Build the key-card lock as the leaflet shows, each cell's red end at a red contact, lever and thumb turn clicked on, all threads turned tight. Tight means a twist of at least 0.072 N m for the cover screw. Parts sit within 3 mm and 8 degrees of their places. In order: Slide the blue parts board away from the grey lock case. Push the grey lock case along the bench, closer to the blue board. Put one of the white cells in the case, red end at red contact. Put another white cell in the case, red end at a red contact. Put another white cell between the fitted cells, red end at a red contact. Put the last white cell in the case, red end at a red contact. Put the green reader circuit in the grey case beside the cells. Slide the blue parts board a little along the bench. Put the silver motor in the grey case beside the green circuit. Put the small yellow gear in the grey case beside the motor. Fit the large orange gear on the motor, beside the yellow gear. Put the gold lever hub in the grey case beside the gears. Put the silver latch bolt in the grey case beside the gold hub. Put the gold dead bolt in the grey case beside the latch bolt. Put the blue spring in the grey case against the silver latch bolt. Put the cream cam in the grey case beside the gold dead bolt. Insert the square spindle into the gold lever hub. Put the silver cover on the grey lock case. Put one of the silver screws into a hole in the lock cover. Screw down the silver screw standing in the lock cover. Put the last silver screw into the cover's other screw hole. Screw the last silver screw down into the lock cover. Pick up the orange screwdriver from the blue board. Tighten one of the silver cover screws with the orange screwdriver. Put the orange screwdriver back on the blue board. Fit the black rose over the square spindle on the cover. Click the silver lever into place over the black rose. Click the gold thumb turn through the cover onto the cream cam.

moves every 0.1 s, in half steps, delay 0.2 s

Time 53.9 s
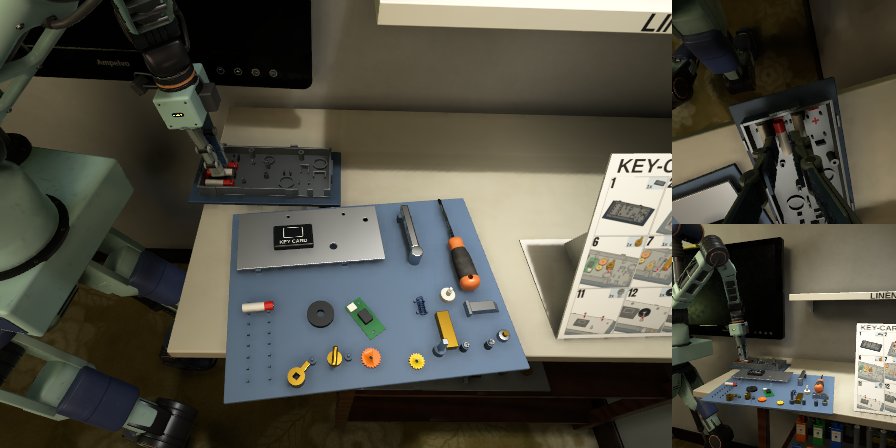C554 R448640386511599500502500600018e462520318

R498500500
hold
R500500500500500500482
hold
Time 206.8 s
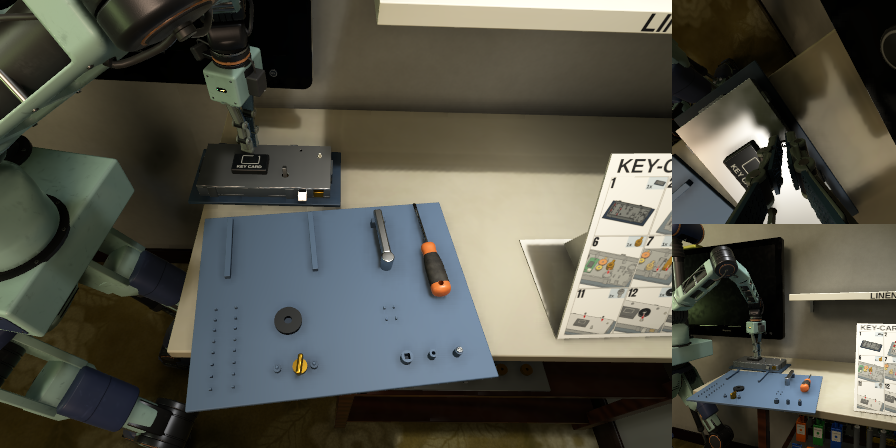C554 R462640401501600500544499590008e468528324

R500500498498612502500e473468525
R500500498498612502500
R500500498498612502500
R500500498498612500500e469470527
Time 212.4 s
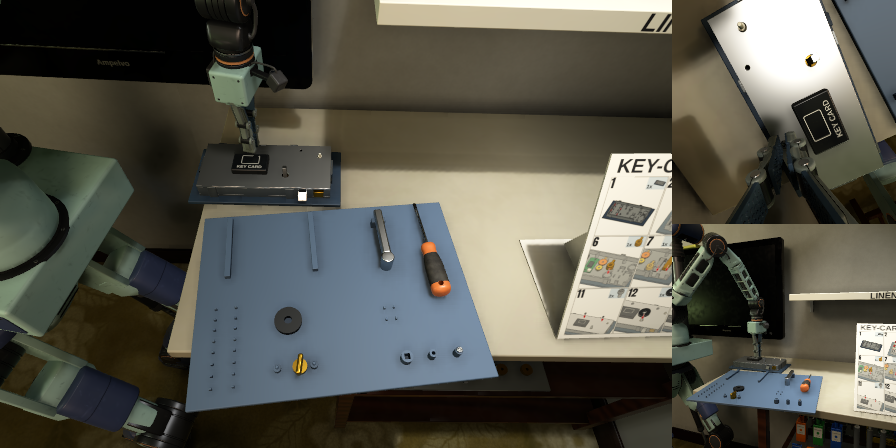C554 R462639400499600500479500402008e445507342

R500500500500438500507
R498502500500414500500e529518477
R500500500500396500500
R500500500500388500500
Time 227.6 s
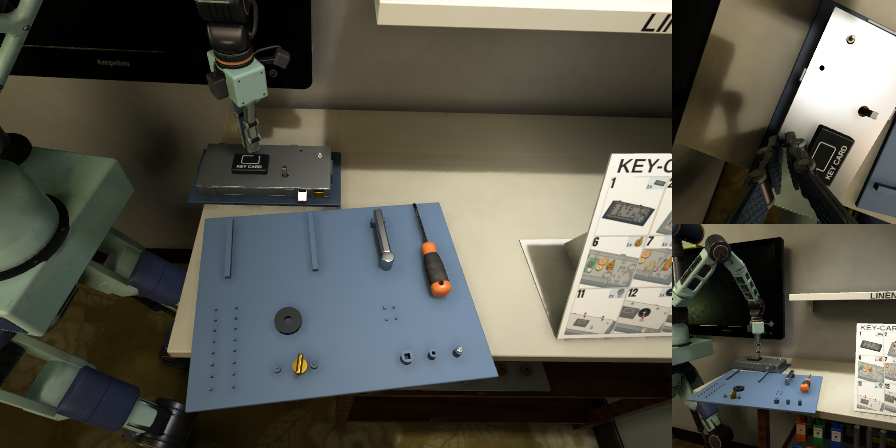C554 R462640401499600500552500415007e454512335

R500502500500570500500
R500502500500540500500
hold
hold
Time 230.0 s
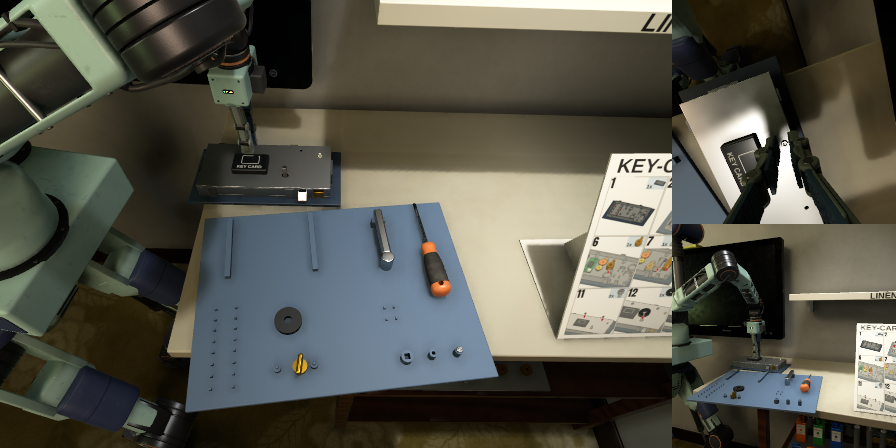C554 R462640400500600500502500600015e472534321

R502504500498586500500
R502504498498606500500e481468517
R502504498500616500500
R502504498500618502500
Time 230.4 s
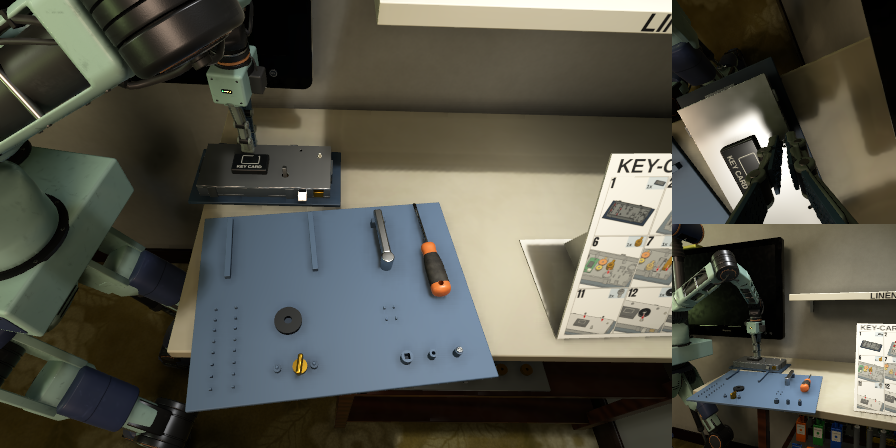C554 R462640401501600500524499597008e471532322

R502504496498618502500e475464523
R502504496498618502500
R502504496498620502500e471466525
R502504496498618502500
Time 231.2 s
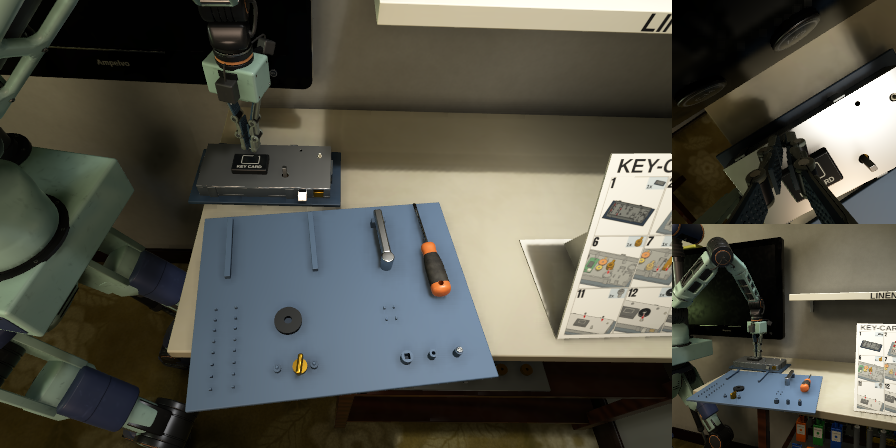C554 R462640401500600500591500459008e459517331

R498504496498544502500
hold
R498502496500504500500
hold
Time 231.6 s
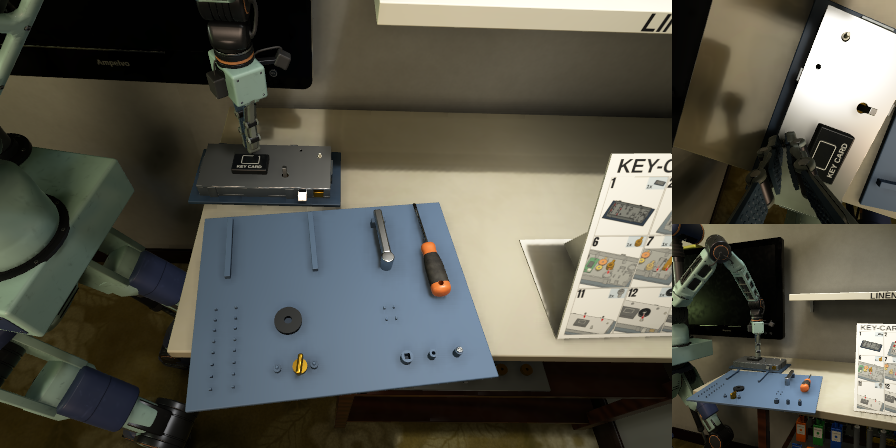C554 R463640401500600499556500417008e454513335

hold
R500504498498526502500
R500504500498552502500
R500504500500572500500
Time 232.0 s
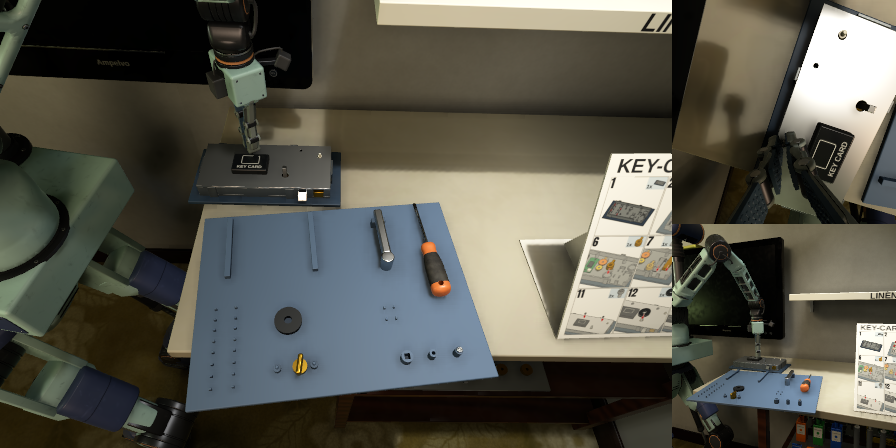C554 R463640401500600500555500416008e454513335

R500504500500586500500e477482519
R500502500500580500500
R500502502500562500500
R500502502500536500500
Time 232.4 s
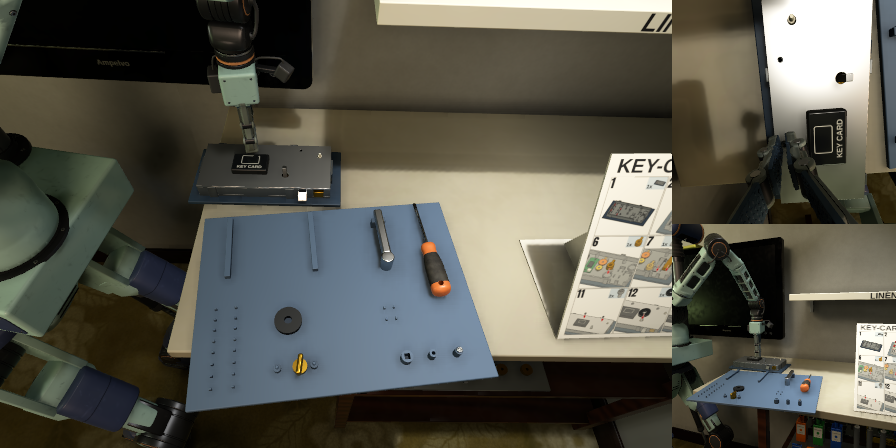C554 R463640401499600500509500400008e450510338

hold
hold
R500500502502472500510
R500500500502440500507e521512479
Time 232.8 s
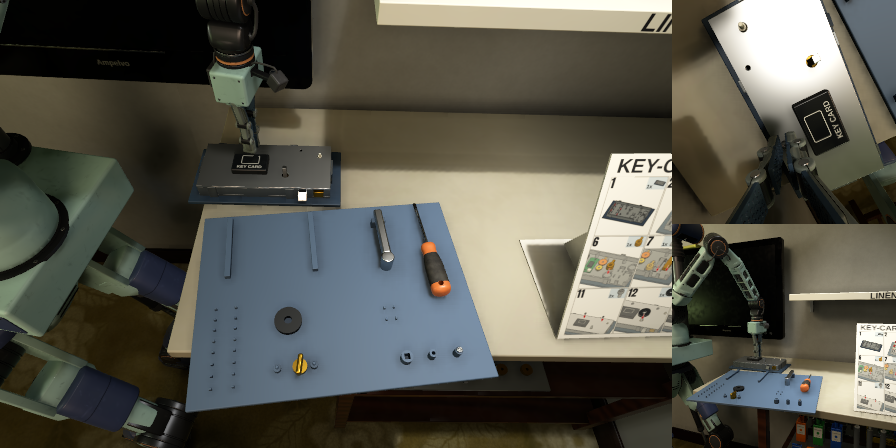C554 R463640400500600499480499402008e447508341

R500500498500412500500
R500500498500396500500
R500500500500388500500e535528473
R498500500500386500500
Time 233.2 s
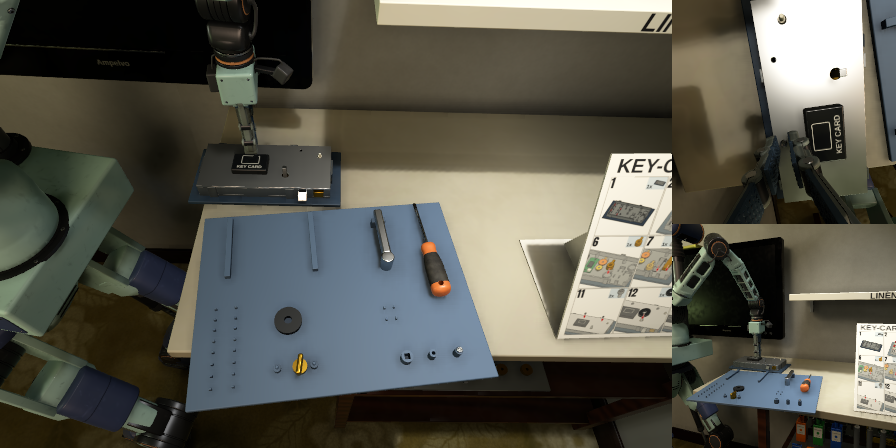C554 R463640400500600499520500402015e451510337

R498500502500388500500
R498500502502386498500e533532473
R500500500502386498500
R500500498500390500500
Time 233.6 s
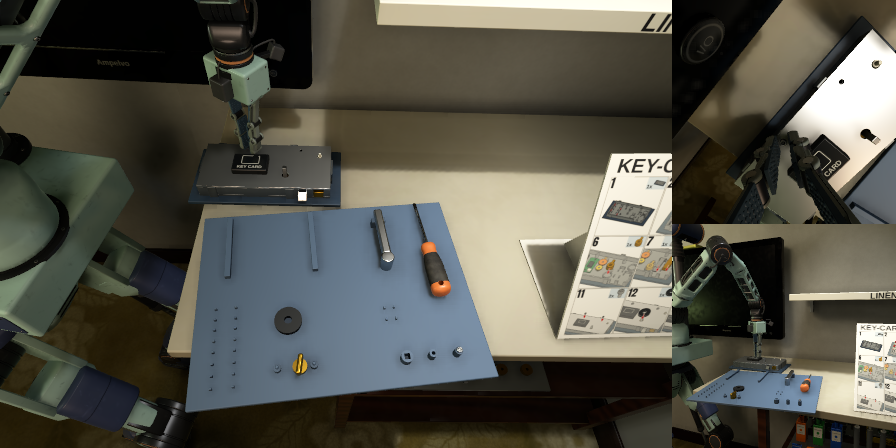C554 R462639400500600499588500452015e458516332

R498502500498404500500e527532481
R498502500500430500485
R500502500500484500500
R500504500500534500500
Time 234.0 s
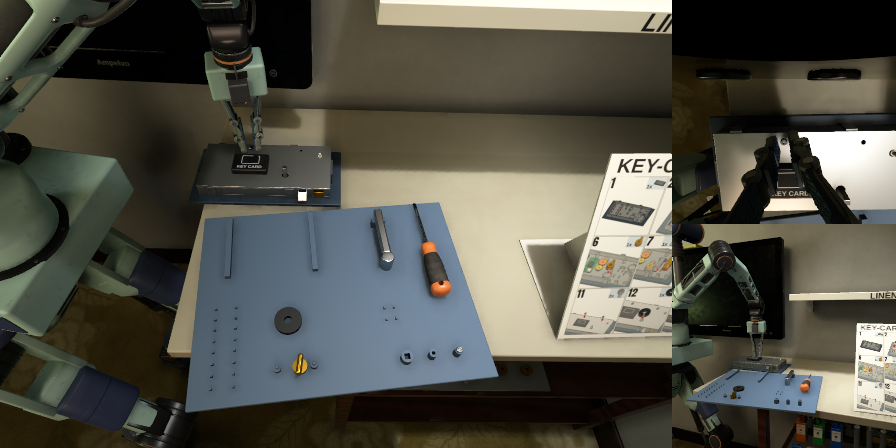C554 R462639400500600499595500530015e465523327

R500504500500568500500e485482513
R500504500500588500500
R500504500500594502500
R502502500500594502500e477476521
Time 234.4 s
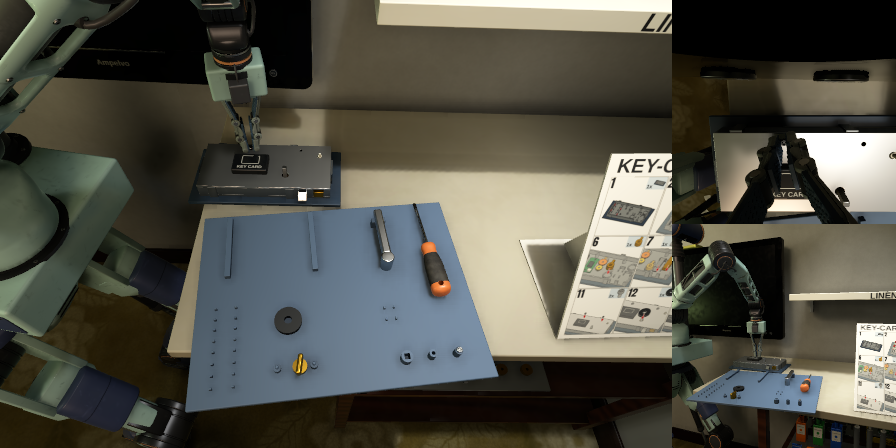C554 R462640400501600500599499517008e464522327

R502502498498594500500
R502502498498592500500
R502502498500580500500e479482517
R502502498500562500500
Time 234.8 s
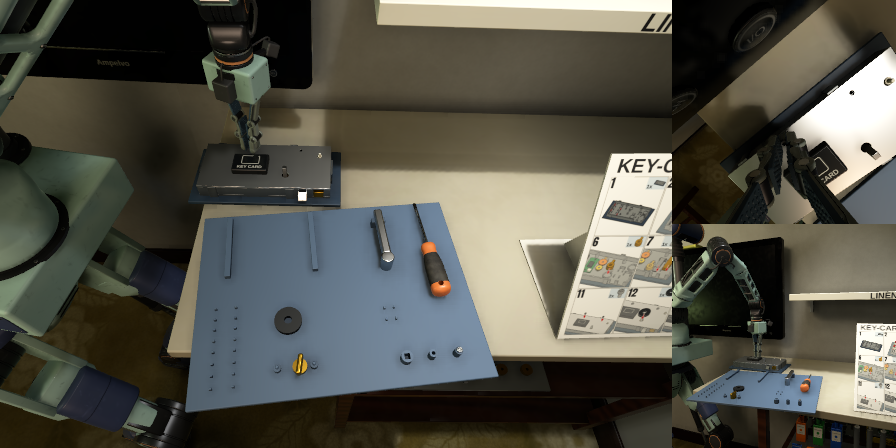C554 R462640401500600499586500449008e458516332

R502502498500534500500
hold
hold
R502502500498524500500
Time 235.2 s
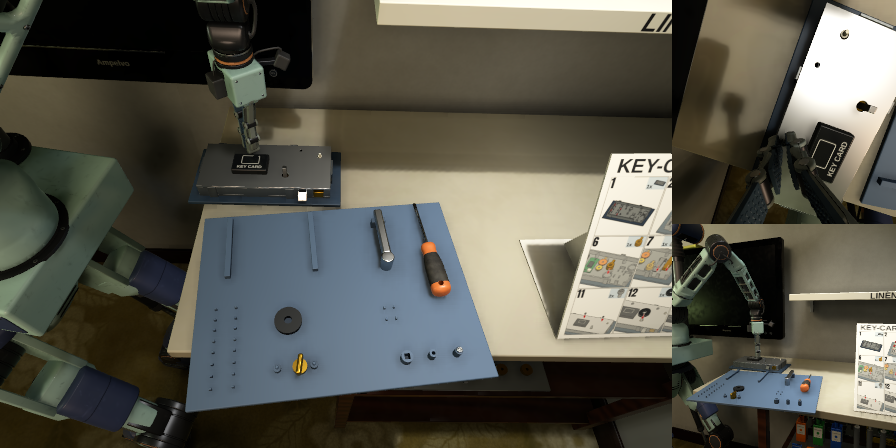C554 R462640401500600500555500417008e455513335

R500502500498552500500
R500502500500572502500
R500502500500584502500e479486515
R500502500500576502500
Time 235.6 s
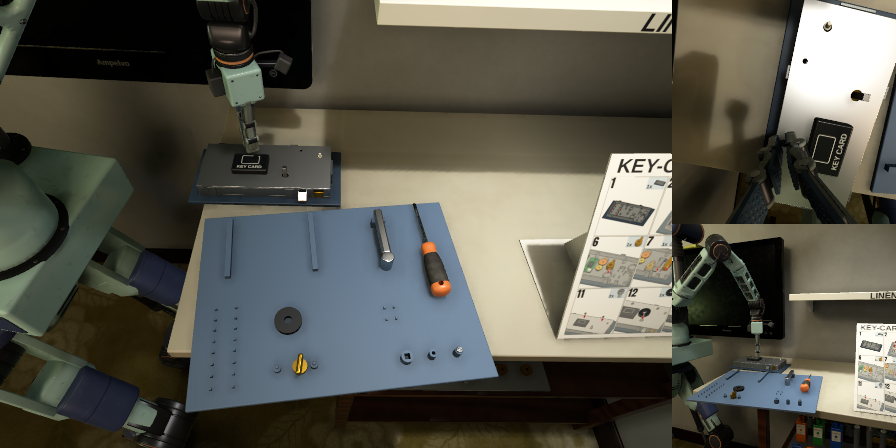C554 R462640401500600499538499408008e453511337

R498502500500560500500
R498502500500534500500
R500502502500512500500
hold
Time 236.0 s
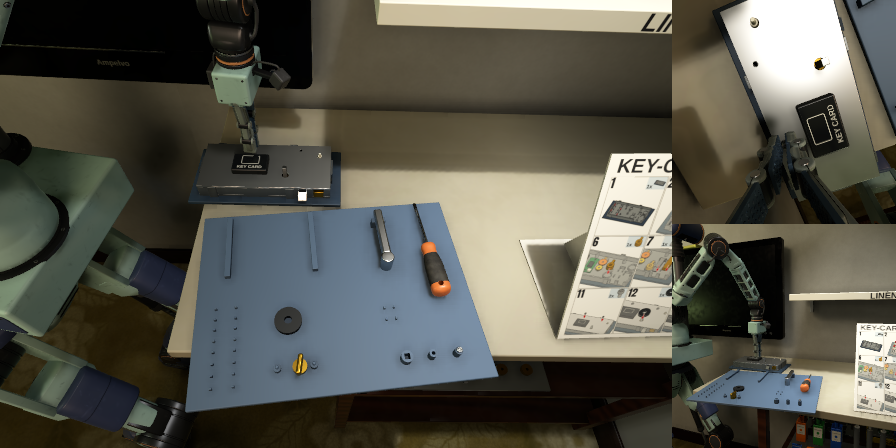C554 R462640400499600500484499401008e448508340

hold
R500502502500498500510
R500502502500498500507
hold
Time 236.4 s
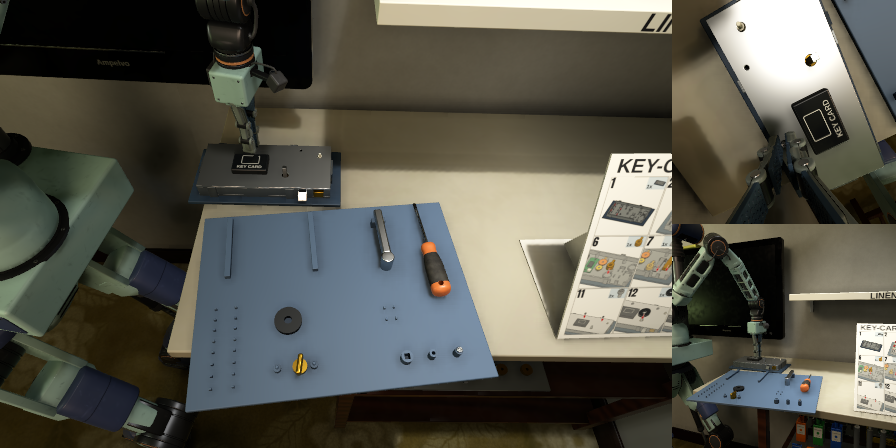C554 R462640400499600499478499402007e448508341

hold
hold
hold
R500474500
R502446496500496500504
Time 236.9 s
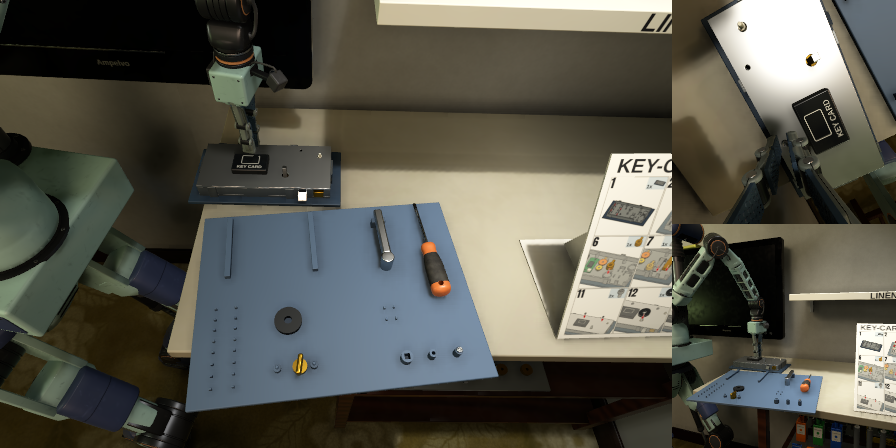C554 R462640401500600499479499402014e447508341

R517448481502486500500e484482459
R534468463500476500500e500492450
R555486440500460500500
R569496423500446500500
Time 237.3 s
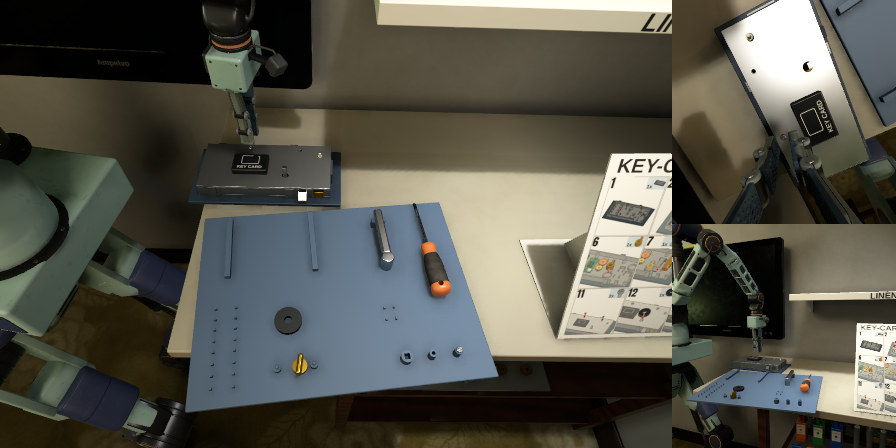C554 R464631399500600500483500401019e444504335

R578502411500440500500
R580502407500438500500
R578500409498438500500
R580500409498438498500e519530425
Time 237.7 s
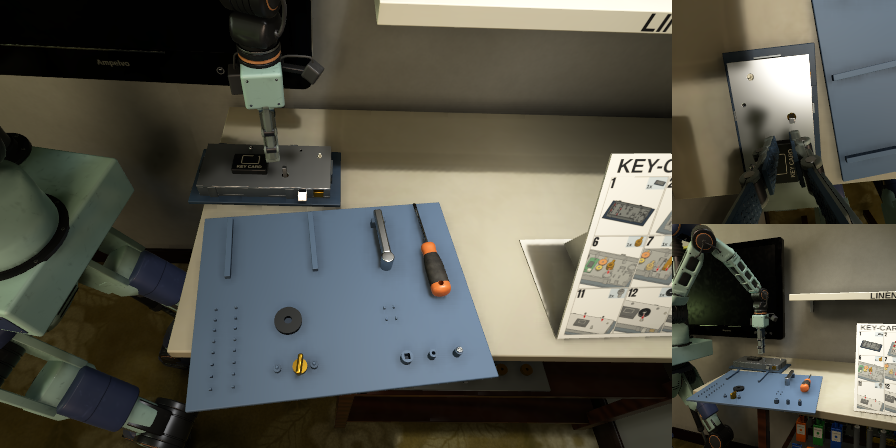C554 R478629383499600500520500402018e447506321

R580500411500440498500e519536425
R580500409500440498500e515538429
R580500411498438498500e515540435
R580502411498438498500
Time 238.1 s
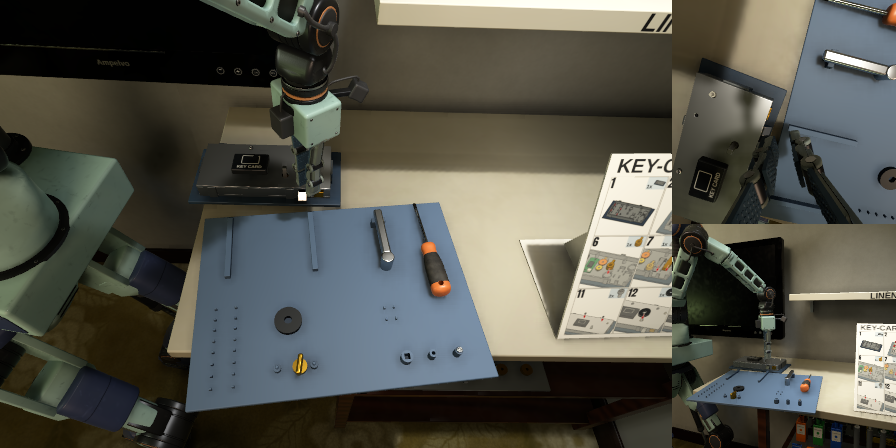C554 R495629362499600500562500422018e451512304

R578502409498438498500
R578500409498438498500
R580500409498438498500
R580500409498438498500e516556457
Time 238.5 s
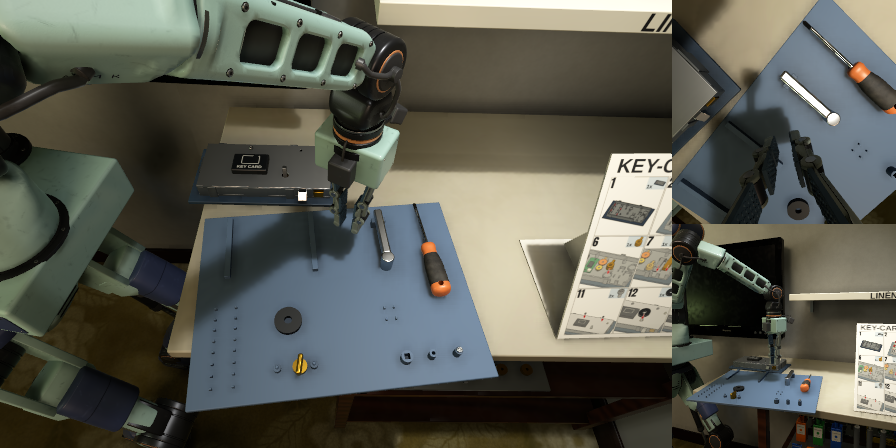C554 R513630342499600500591500458018e454522289

R580500409500438498500
R580500409500438498500
R580500409498438498500
R578502413498440498500
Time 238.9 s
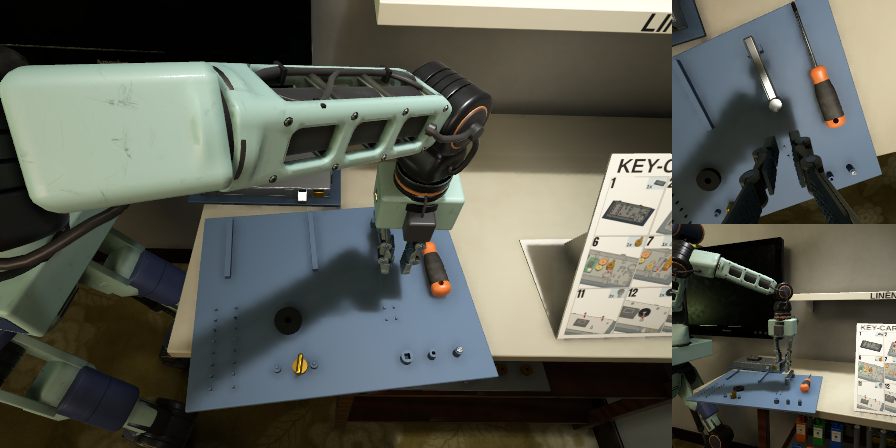C554 R530629322500600500600500504018e458534280

R571502423498446496500
R559504436498454496500
R538512460498470498500
R519522483498486498500
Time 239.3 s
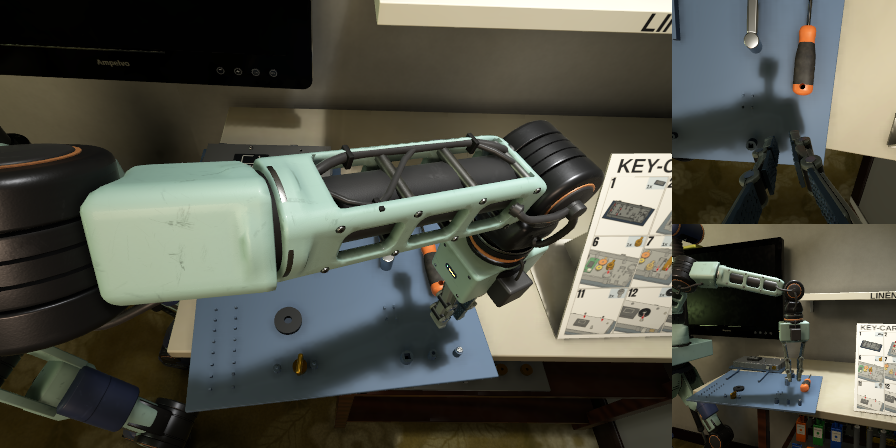C554 R546630302500600501588500547018e463546278

R508518496
R502506500498498498500
Re500504496
hold
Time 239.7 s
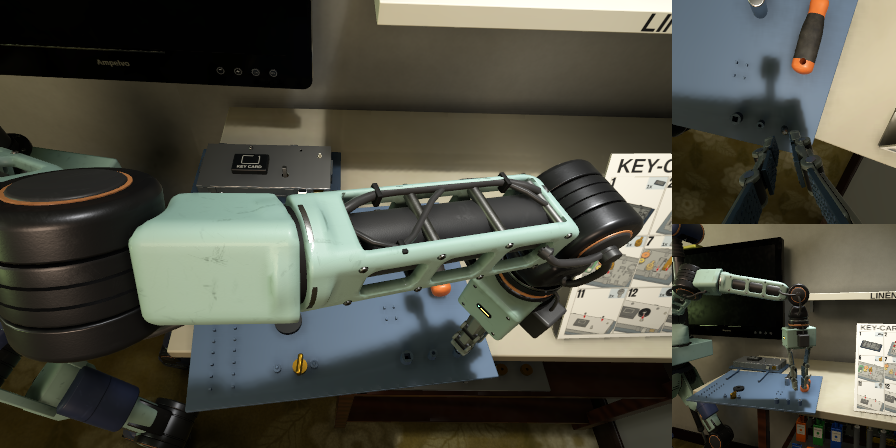C554 R552633297500600500581500559018e466552279

hold
R502514502
R502528502
R500540502500500502500
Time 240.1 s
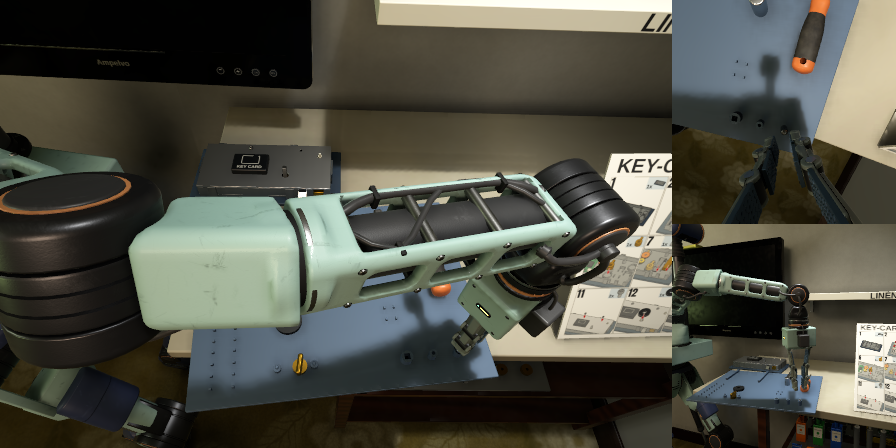C554 R552633297501600500580500559018e466552278

R500540500
R500530500
R500518502
hold
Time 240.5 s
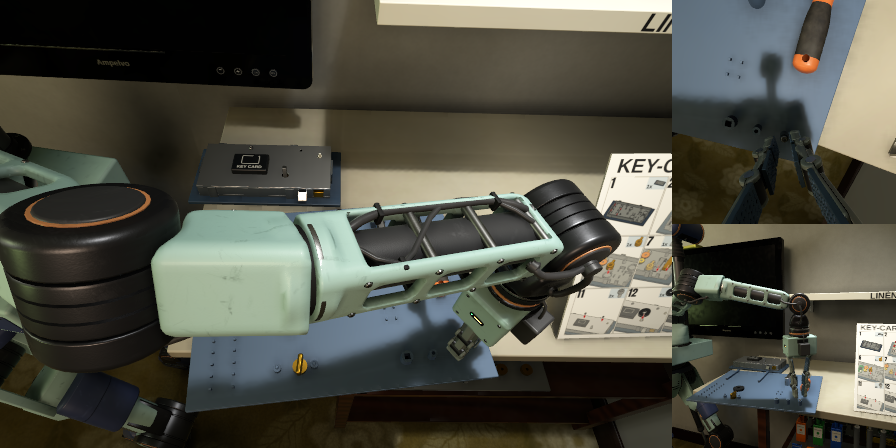C554 R552641297500600499581500559018e468556279

hold
R500498500500500500482
hold
R500500500
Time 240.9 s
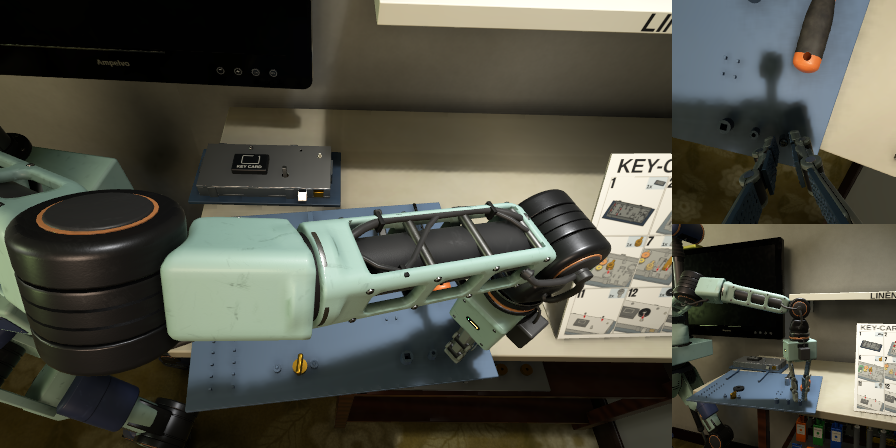C554 R552643297500600500580500559018e468557279

hold
hold
hold
hold
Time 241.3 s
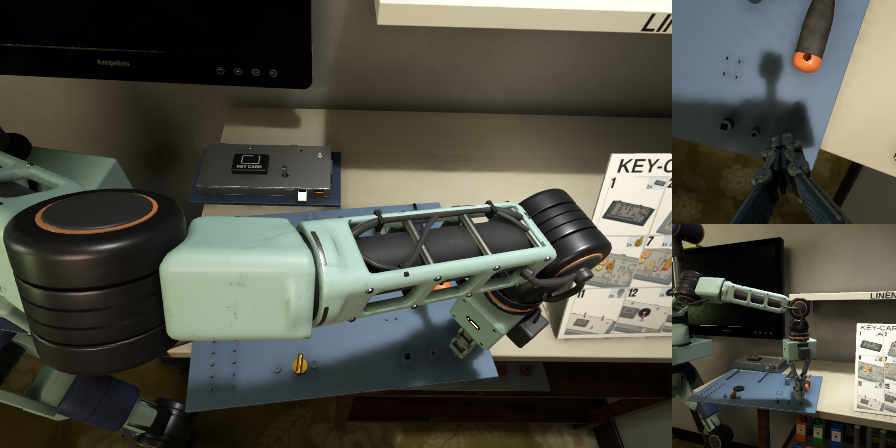C554 R552643297500600500580500559000e468557279

hold
R500500500500500500512
hold
hold
hold
